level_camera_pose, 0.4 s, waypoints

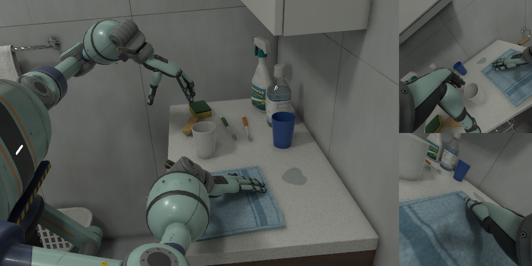R 26 644 743, 9 98 15, 89 -15 43, 31, tips 56 104 74, 27 145 95, 5 156 99, -17 146 96. L -114 417 949, -1 100 0, -100 -1 -5, 96, tips 15 12 123, 21 -106 124, 4 -106 125, -13 -107 122. Camera 1479, -4 49 87, 100 7 0
R506661436509598515589485543031t500500500i500500500m500500500r500500500 L472604487499600500400499495096t500500500i500500500m500500500r500500500

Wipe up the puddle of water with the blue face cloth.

R516663440508598515589486543030m499496504r499498503
